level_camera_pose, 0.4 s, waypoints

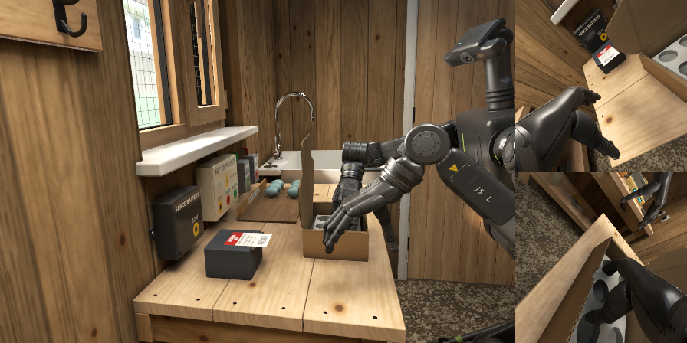R 230 373 915, -18 98 3, -25 -1 -97, 78, tips 16 0 124, 24 93 126, 6 93 125, -10 42 56, -22 42 51. L 185 291 632, 0 100 0, 97 0 -25, 96, tips 15 12 123, 21 -106 124, 4 -106 125, -13 -107 122, -28 -104 102. Base. Camera 1209, -1 21 98, 100 5 0
R557593479482598503475499403078t500500500i500500500m500500500r500500500l500500500 L546573408500600500597500475096t500500500i500500500m500500500r500500500l500500500 B500500500

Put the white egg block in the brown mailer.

R557594479482598503475499403082t500499500i500503500m500503500r500500501
